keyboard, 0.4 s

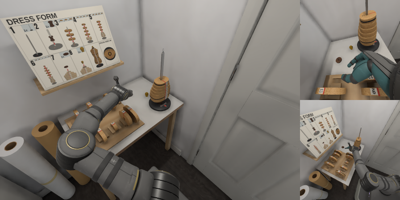R -166 546 665, -59 54 60, 80 42 42, 16, tips 13 19 104, 13 59 105, 6 36 62. Base. Camera 717, 0 67 74, 100 0 0

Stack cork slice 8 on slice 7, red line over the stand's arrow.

> a76 f15 i3 q11 l17 x1
